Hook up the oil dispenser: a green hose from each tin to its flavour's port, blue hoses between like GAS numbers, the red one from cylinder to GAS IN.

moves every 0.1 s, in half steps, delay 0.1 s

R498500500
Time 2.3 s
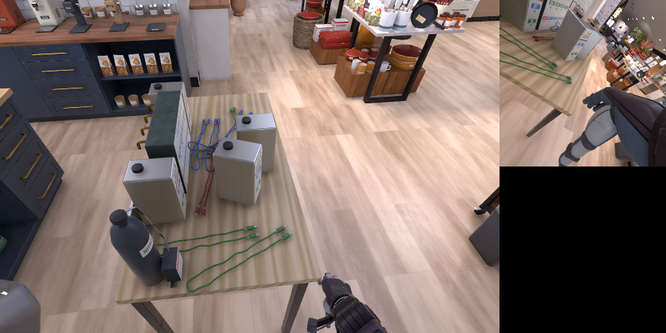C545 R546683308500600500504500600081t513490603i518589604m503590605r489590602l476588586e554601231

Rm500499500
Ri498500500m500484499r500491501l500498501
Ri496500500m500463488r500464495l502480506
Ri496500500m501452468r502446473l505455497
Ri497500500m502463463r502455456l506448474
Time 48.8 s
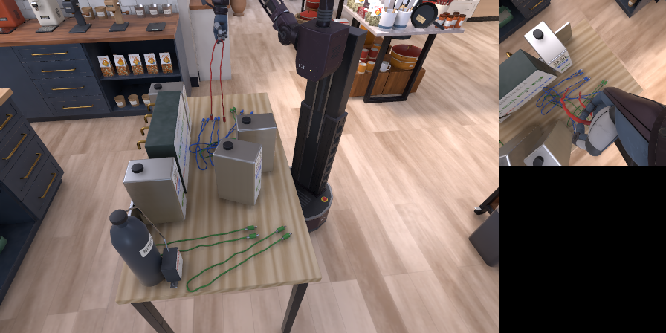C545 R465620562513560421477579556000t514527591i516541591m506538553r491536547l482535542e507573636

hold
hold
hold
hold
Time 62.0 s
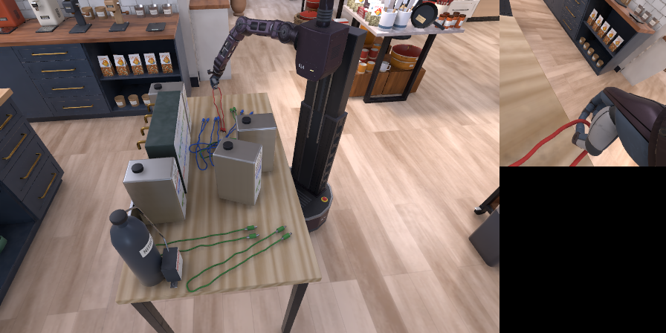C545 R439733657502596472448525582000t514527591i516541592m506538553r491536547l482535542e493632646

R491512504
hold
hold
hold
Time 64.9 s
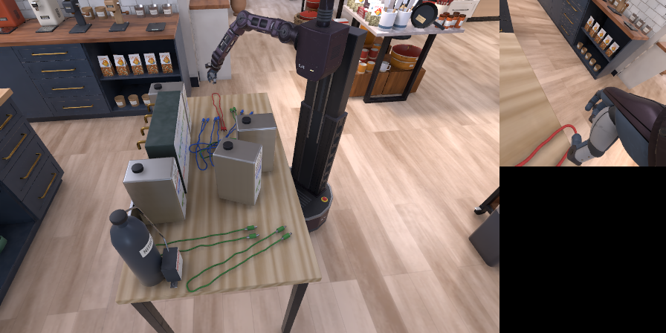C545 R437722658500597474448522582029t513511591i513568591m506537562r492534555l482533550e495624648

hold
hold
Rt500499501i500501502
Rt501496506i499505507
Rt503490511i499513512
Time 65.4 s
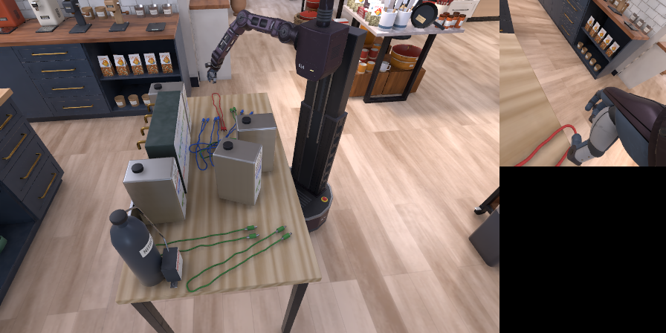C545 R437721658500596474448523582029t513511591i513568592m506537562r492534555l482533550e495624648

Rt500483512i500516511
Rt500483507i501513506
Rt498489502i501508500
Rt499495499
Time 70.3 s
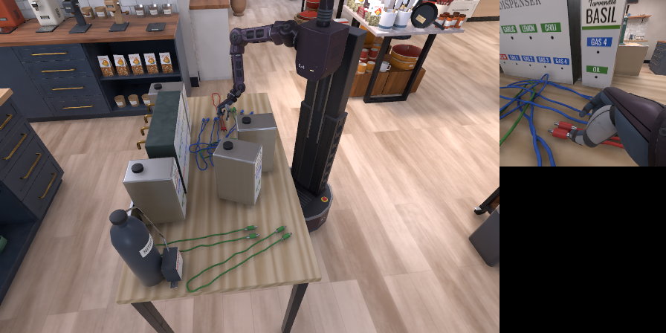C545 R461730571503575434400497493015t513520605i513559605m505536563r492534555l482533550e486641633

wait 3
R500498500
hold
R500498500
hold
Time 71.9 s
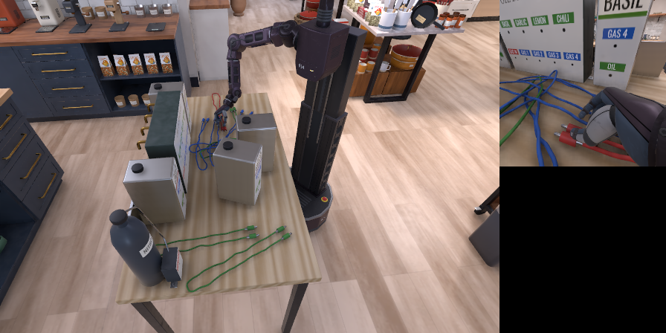C545 R458735564509575435402497482011t513523605i513556605m505536563r492533555l482533550e483645626

R502516500
R504516499t498498500
R504514497t496495501
R502508498t496495501
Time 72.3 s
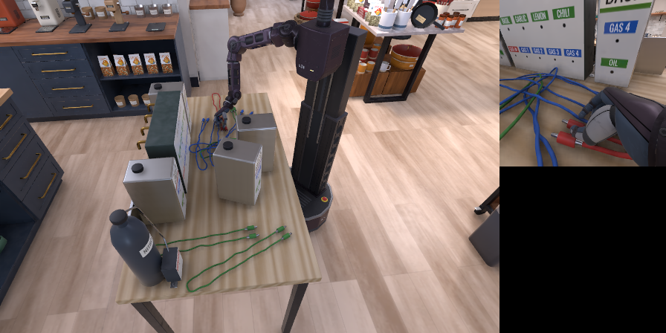C545 R458738563510575435402497482010t514524604i513556605m505536563r492534555l482533550e483647624

Rt499499500
hold
hold
hold
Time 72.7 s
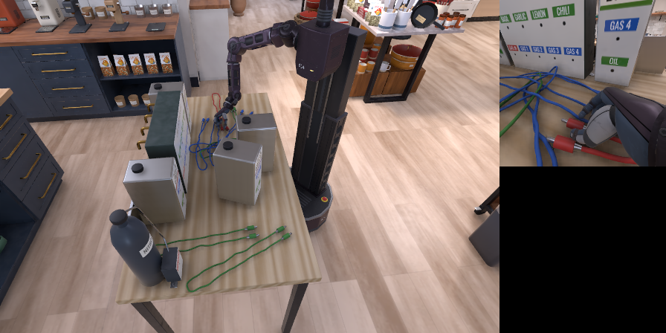C545 R458739563510575435402497482012t512522604i513556605m505536563r492534555l482533550e483648624

hold
hold
hold
hold
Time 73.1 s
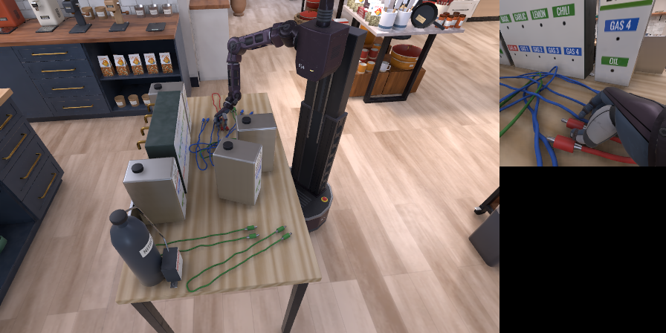C545 R458739563510575435402497482011t512522604i513556605m505536563r492534555l482533550e483648624

Rt500505500i500495500
hold
Ri500495500
Rt500504500i500494500
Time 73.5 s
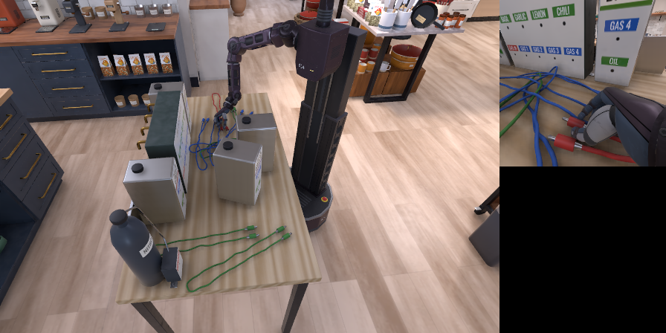C545 R458739563510575435402497482006t512526604i513553606m505536563r492534555l482533550e483648624

Rt500499500i500494500
Rt501510497i502489496m500500499r500500499
Rt502520493i504480491m500500497r500500497l501500498
Rt503525491i505477489
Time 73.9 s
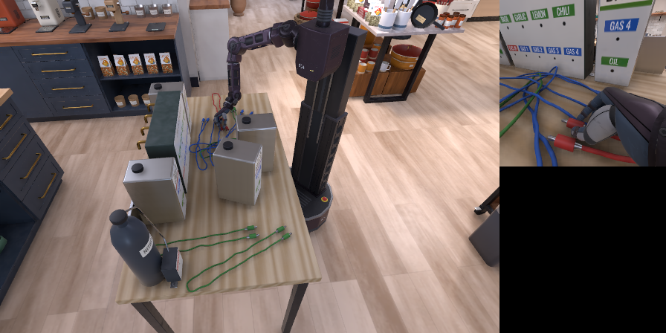C545 R458739563510575435402497482004t513526604i513549606m505536562r492534555l482533550e483648624

R502496498t502525490m500500497
R502490498t503525490m500500497r500500498l501500498
R502478500t503525489i505477488r500500498
R502464500t501518492i503482491m500500497r500500498l500500498
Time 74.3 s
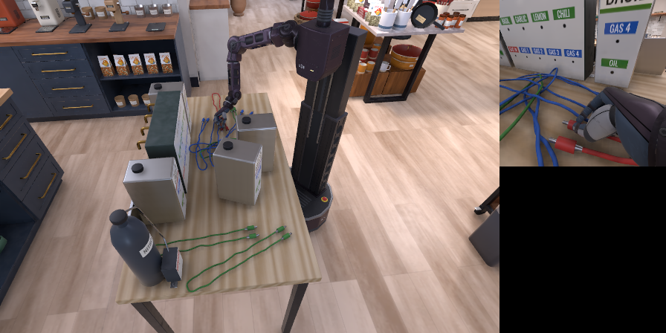C545 R458737563509575435402497482000t514534603i514543604m505536558r492534552l483533547e483647624

R502452498t501514494i503486493r500500498l500500498
R502448498t501515494i503485493m500500497r500500498
R502462498500498500500t499499502i499501502m500500506r500500505l500500504
R502480500t499500502
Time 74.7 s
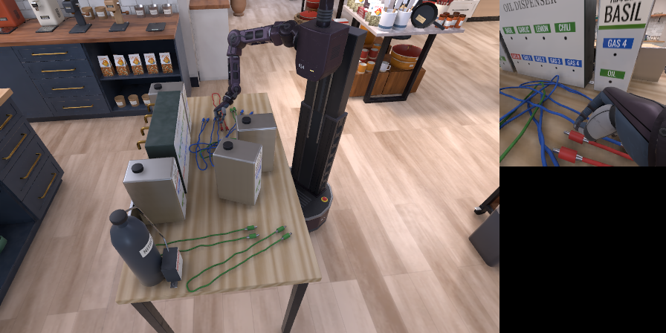C545 R458728563510575435402497482000t514535603i514543604m505537556r492534550l482533545e483641629

R502494498t499501502i500499501
Rt500505498i501494498
Rt502518492i504481491m500500498r500501498l500500499
Rt502521491i504479490r500500497l500500498
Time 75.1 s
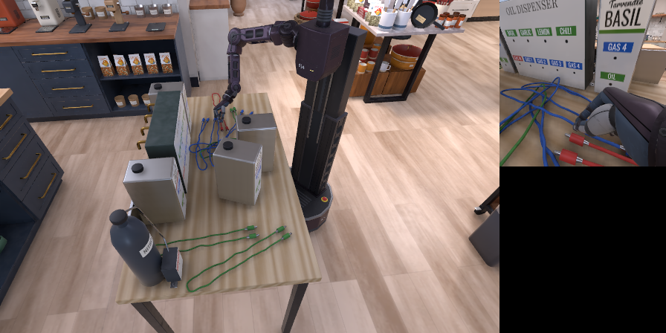C545 R458727563510575435402497481000t513534605i514543605m505536562r492534555l482533550e484640631

Rt501519493i503483493m500500497l501500498
Rt501514494i502487494
Rt501504497i501496498m500499500r500500501
Rt501491499i499511501m500500502l500500501
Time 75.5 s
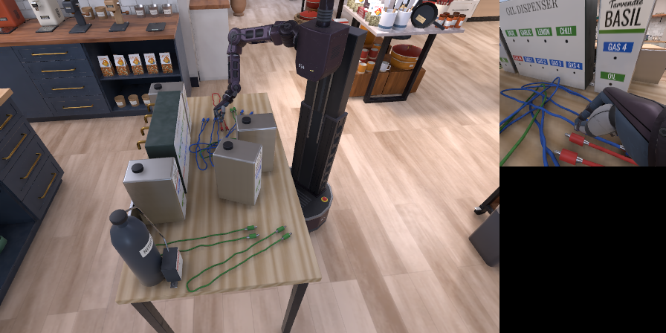C545 R458727563510575435402497481000t512535604i516541605m505536559r492534553l483533548e484640631

Rt501484500i498518501m500500503r500500502
Rt500484501i498517501
Rt500490501r500500502l500500502
Rt500496500i499504499
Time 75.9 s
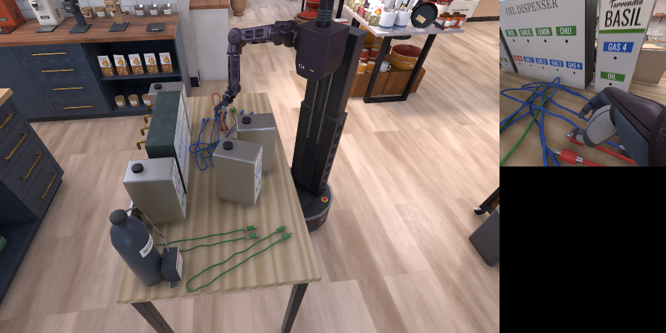C545 R458727563510575435402497481014t512521604i514558606m505536562r492534554l482533549e484640631

Rl500500501
hold
Ri499500500
Rt500501500i499499500
hold
R502502508
R502512534i500499500
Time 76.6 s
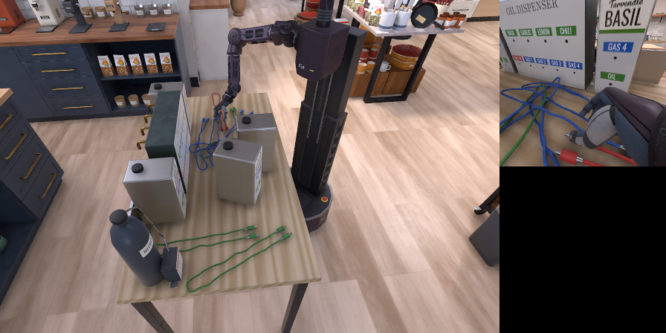C545 R458727563510575435402497481016t513520604i512559605m505536562r492534556l482533550e484640631

R504520552
R503514538
hold
hold
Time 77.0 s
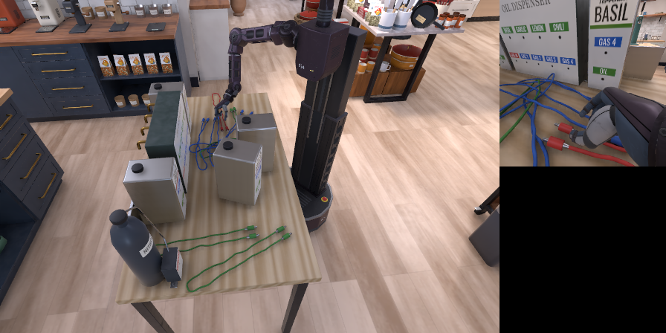C545 R459730571510575435402497481015t513520604i513559605m505536562r492534556l482533550e485640633

hold
hold
R500506488
R500512478
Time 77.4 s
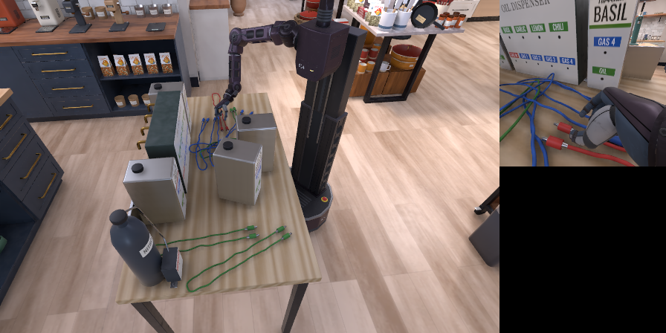C545 R458730571510575435402497481015t513520604i513559605m505536562r492534556l482533550e485640633

R498520466500502500500
R497524462
R499524472
R501522485
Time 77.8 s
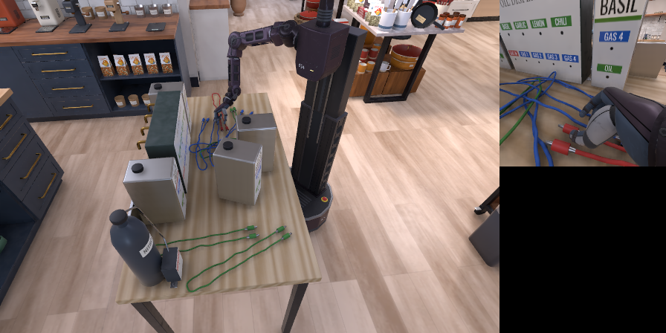C545 R458734565510575435402497482015t513520604i513559605m505536562r492534556l482533550e484644628

R501518496
R502516500
R502512500
R502508498
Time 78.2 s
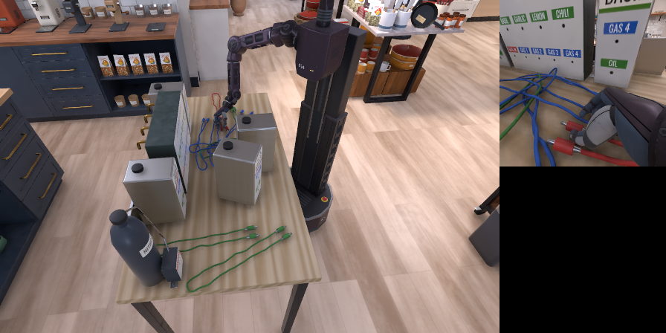C545 R457738563510575435402497482015t513520604i513559605m505536562r492534556l482533550e483648625

R502504498
hold
hold
hold
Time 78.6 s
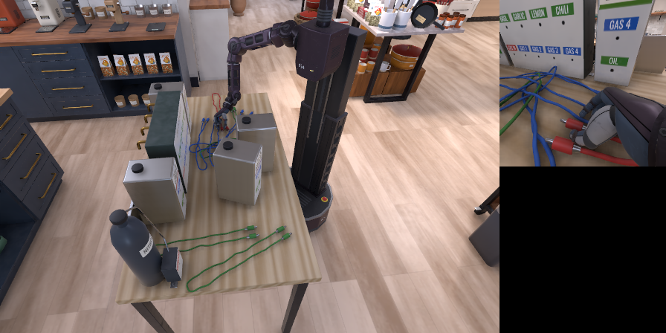C545 R457739563510575435402497482015t513520604i513559605m505536562r492534556l482533550e483649624

Rt500504500i500495500
hold
Ri500495500
Rt500503500i501495500
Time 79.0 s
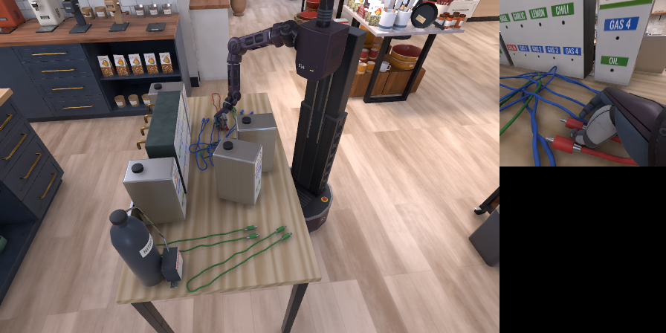C545 R458739563510575435402497482011t513523604i513556605m505536562r492534556l482533550e483649624

Rt500503500i501495500
Rt500501500i501494500
Rt499498500i500494500
Ri500493499
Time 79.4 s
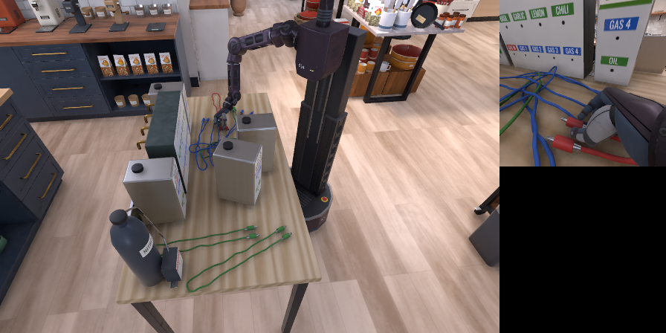C545 R457739563510575435402497482007t513524604i513552606m505536562r492534556l482533550e483649624

Rt500499500i501492499
Ri501492499
hold
Rt500508499i501492498
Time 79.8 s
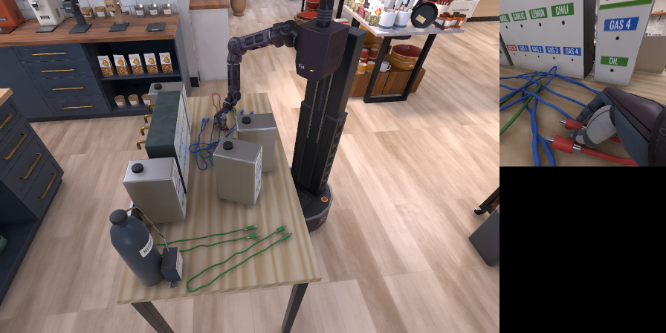C545 R457739563510575435402497482008t513521605i514547606m505536562r492534556l482533550e483649624

Rt502521494i504481491m500500498r500500498l500500498
Rt503531488i506471484m500500497
R502496500t504534486i507468481r500500497
R502490500m500500497l501500498
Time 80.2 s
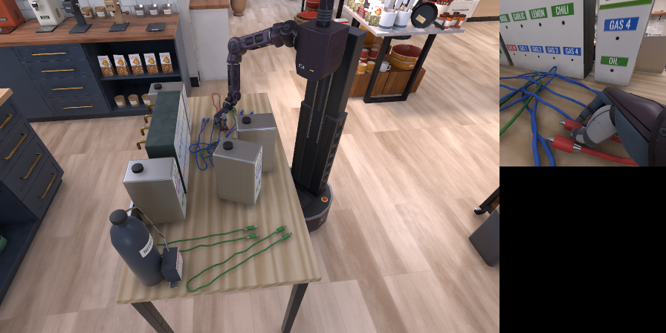C545 R457739563510575435402497482005t513522605i514544606m505536561r492534554l482533549e483649624

R502476500m500500497r500500498
R502460498t505534485i507469481r500500498l501500498
R502452500t504526488i505479486m500500497r500500498l500500498
R502450498t507528487i505478484r500500498l500500498
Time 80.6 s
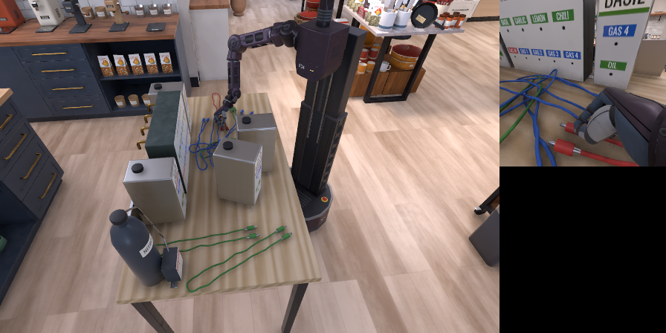C545 R458735564510575435402497482000t509531603i516533602m505536557r492534552l483533547e483645627

R502462498t506517492i502489491m500500497r500500498l500500498
Rt506514493i501493494r500500498
R502494498t506511495i501494496m500501498r499501498l500501498
hold
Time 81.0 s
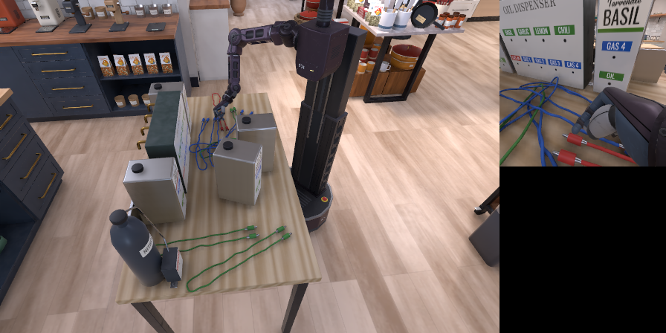C545 R458727563510575435402497482000t509547597i518522595m505537555r492533550l483533545e484640631

Rt505507497i501496497m500500498r500501498
R502514498t504499501i501499499m500500498r500501498l500501498
R502534498t503491504i500507504m500500498r500501498
R502548498t502485506i498516508
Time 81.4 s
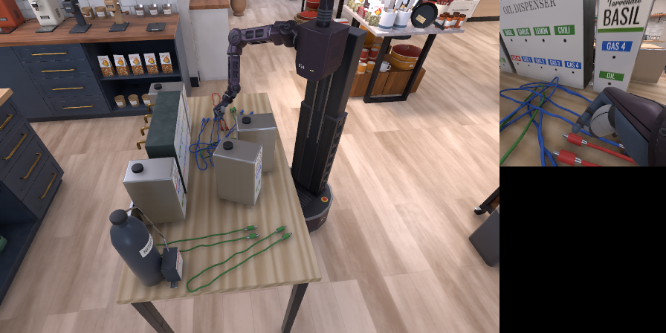C545 R458728563510575435402497482000t510548597i518523596m505538554r492534547l482534543e484641631

R502552500r500501500l500501501
R502538500t502488504i500513506m500499501l500500502
R502518500t502485503i499519506m500498505r500499504l500499502
Rt502479504i498527506m500500506r500498508l501498504
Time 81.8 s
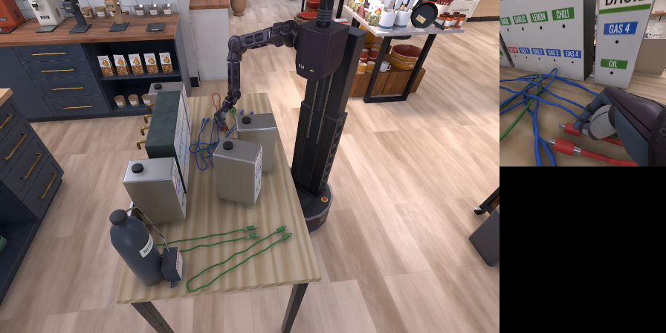C545 R457737563510575435402497482000t508541600i516531601m505538553r492535547l482535543e484648626

Rt502478504i498530505m500499508l501498506
Rt503484503m500500505
Rt501492501i499508499m500499504
Rt501495501r500500501
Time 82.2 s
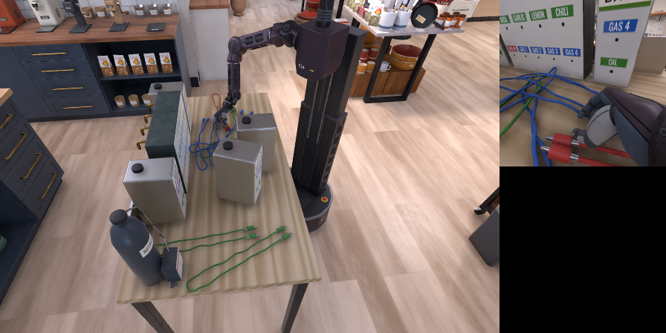C545 R457738564510575435402497482013t511522603i515558606m505537561r492533554l483533548e484648625

Rt502496501i499500500m500500501l500500501
Rt502498501
Rt502499501i499499500
Rt501501501
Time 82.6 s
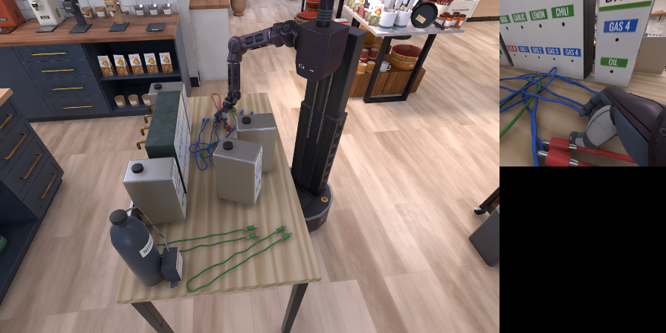C545 R457738563510575435402497482018t512517604i514560606m505536563r492533555l482533550e484648625

Rt500502500
R502488498t500502500
R502472500
R502462520
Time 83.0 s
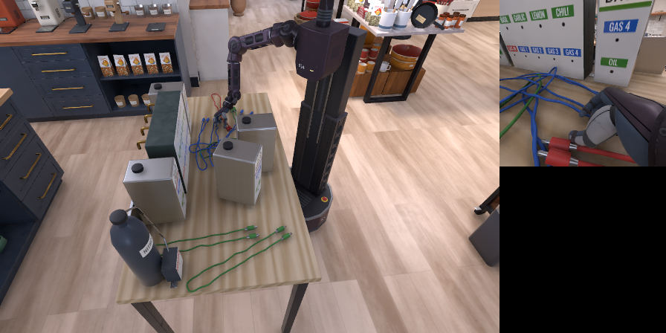C545 R458738563510575435402497482016t513519605i513559606m505536563r492533555l482533550e484648626

R503460548
R505470548
R505486526
hold
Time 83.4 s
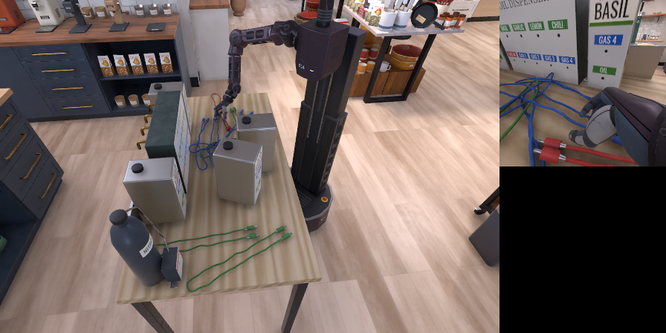C545 R458731571509575435402497482016t513520605i513559606m505536563r492533555l482533550e486641633

hold
hold
hold
R510498498500496500500
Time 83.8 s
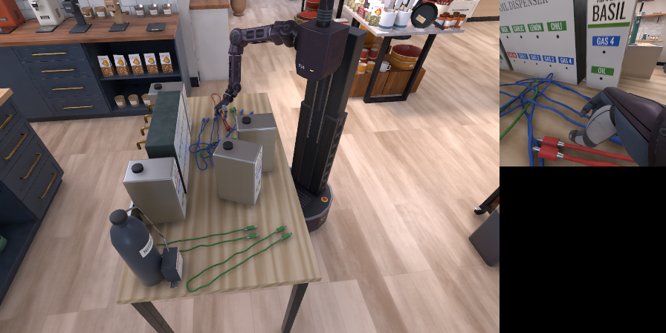C545 R458730571510575435402497482016t513520605i513559606m505536563r492533555l482533550e486641634

R518498497500490500500
R522500498500488500500
R522500498500488500500
R522500496500488500500
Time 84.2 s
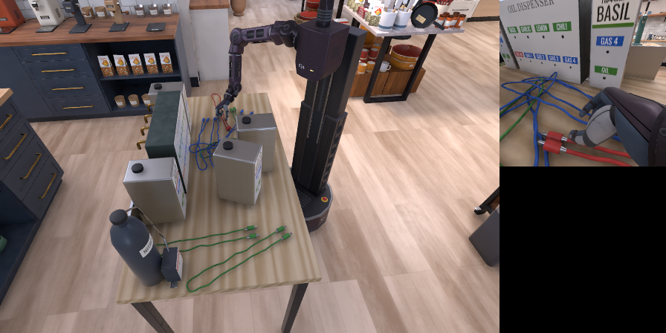C545 R461730571513575435403497477016t513520605i513559606m505536563r492533555l482533550e486641634

R520500496500488500500
R520500496500488500500
R520500496502490500500
R514500497502494500500
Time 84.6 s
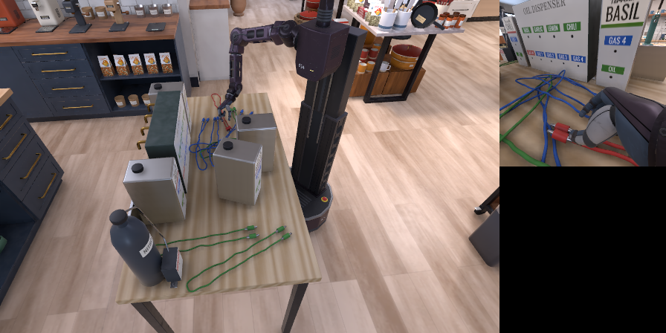C545 R465731571518575437405497469016t513520605i513559606m505536563r492533555l482533550e486641635

hold
hold
hold
R499504486t500505499i500495499
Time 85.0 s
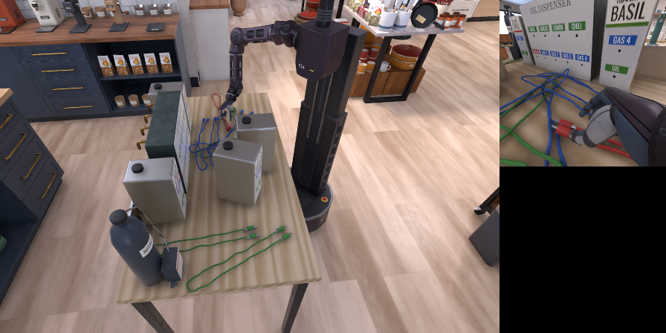C545 R466731571520576438406498466016t513520605i513559606m505536563r492533555l482533550e487640635

R499510474498498500500t500512497i501488497m500500498r500501499l500500499
R496516460t500506499i500494499m500500499r500501500l500501500
R494522456t499498501i499502501m500501500l500500501
R496522466m500500501r500500501l500500501e487522466
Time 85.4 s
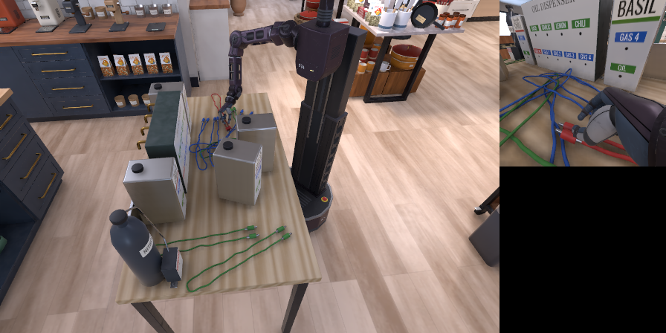C545 R465733565521575437406497465004t513527603i514551604m505536561r492534555l482533550e485643632

R499520482500498502500
R501518494t500498500
R504518499500500500500
R502514500
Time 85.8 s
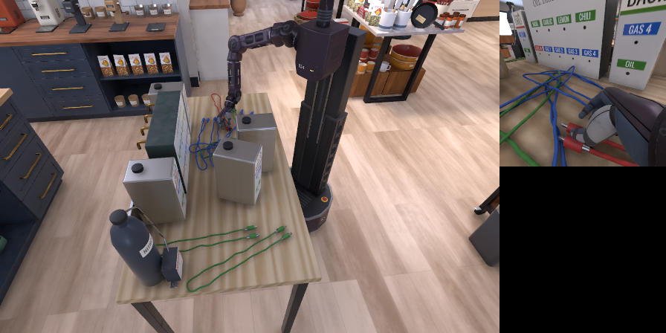C545 R465738562521575437407497465011t513523605i513556606m505536562r492534556l482533550e484647626

R502508498
R502504498
hold
hold
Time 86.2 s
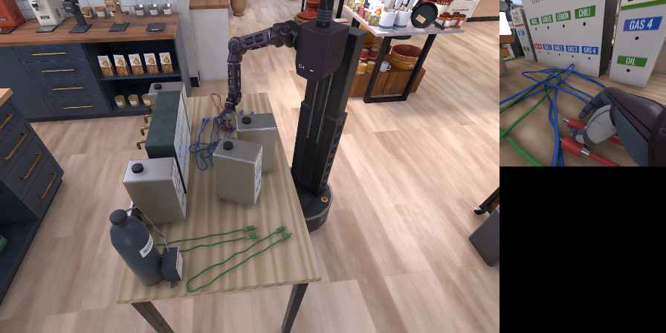C545 R465739562521575437406497465012t513522604i513556606m505536562r492534556l482533550e484649625

hold
hold
R500500500
R498500500t499499500
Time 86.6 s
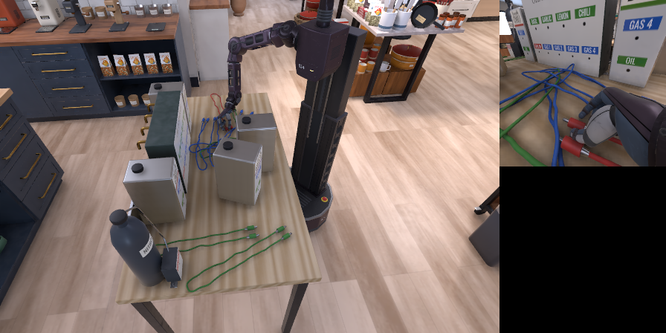C545 R465739562521575437406497465012t513522604i513556606m505536562r492534556l482533550e484649625

hold
hold
hold
Rt501505500i501493500
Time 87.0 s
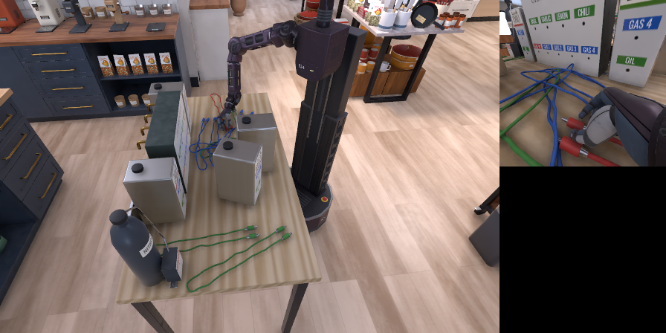C545 R464739562521575437406497465012t512522604i513556606m505536562r492534556l482533550e484649625

hold
Ri501493500
Rt500502500i501493500
Rt501510497i502488496m500500499r500500499l500500499
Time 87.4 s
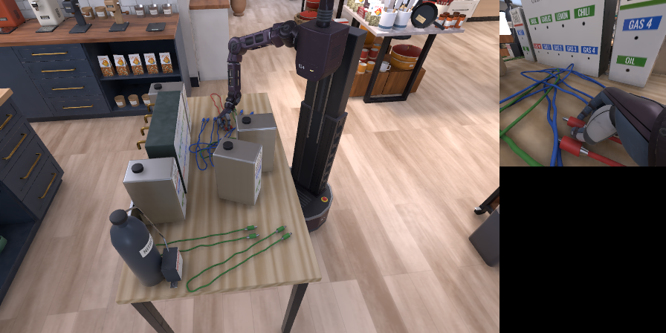C545 R464739562521575437406497465006t513525605i513551606m505536562r492534556l482533550e484649625

Rt502522492i504477489m500500497r500500497l500500498
Rt504531485i506471482l501500498
Rt503528488i504475486m500500497l501500498
R502496500t502519493i503484493m500500497r500500498l501500498
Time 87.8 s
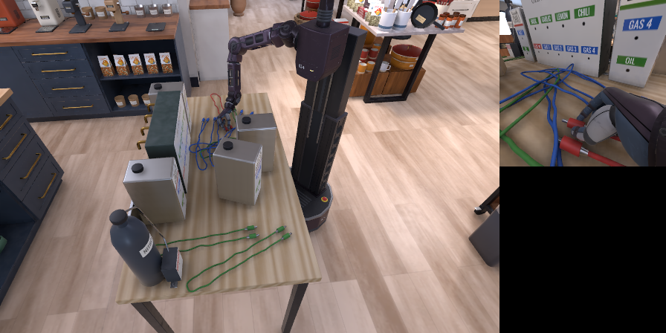C545 R464739562521575437406497465003t513526604i514547605m505537560r492534553l482533549e484649625

R502490500t501514495i502488495r500500498
R502476498m500500497r500500498l500500498
R502458498t504513496r500500498l500500498
R502448498m500500497r500500498
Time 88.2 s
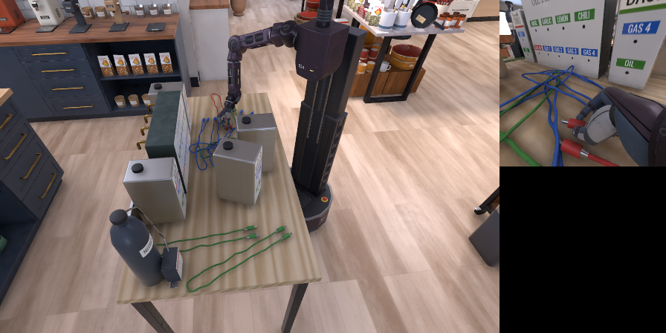C545 R464736562521575438406497465004t511527604i514549605m505537556r492534551l483533546e484647626

R502450498t504515495i502485494r500500498l500500498
R502462498t504518493i503483492m500500498r499500498
R502480498t503521492i504480491m500501498r499501498l500501498
Rt502514496i502487495
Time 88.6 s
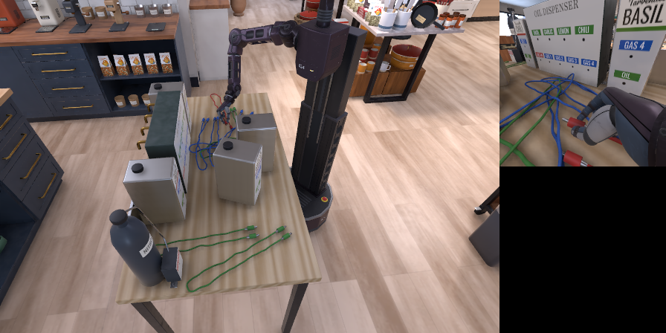C545 R464728562521575438406497465004t513526604i513548605m505537554r492534549l482533544e485641632

hold
Rr500501499l500501499
hold
hold
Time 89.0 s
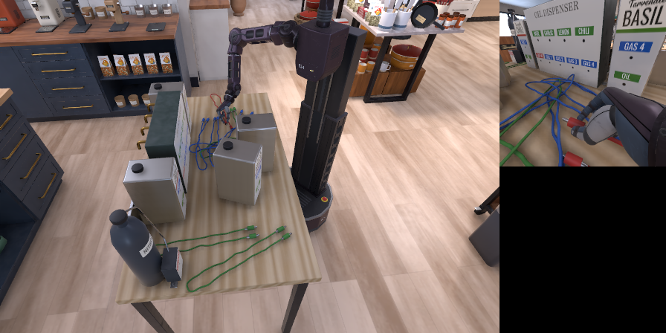C545 R464727562521575437406497465005t513526604i513549605m505538553r491535547l482534543e485640632

hold
hold
hold
R502520500
R502542500
